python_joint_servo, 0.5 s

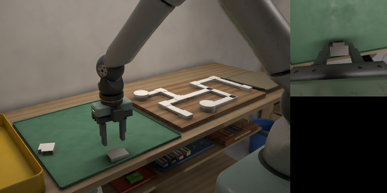R joints -46 34 -16 109 14 39 29, 450 268 57, 0 0 -100, -13 -99 0, 49. Torso joints 509. Camera -166 642 477, 72 -58 -37, -63 -78 1
arm.servo_j([-0.796, 0.587, -0.273, 1.902, 0.238, 0.684, 0.513])
arm.gripper.move(0.049)
torso.move(0.509)

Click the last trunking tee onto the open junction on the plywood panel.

arm.servo_j([-0.782, 0.629, -0.258, 1.903, 0.254, 0.640, 0.507])
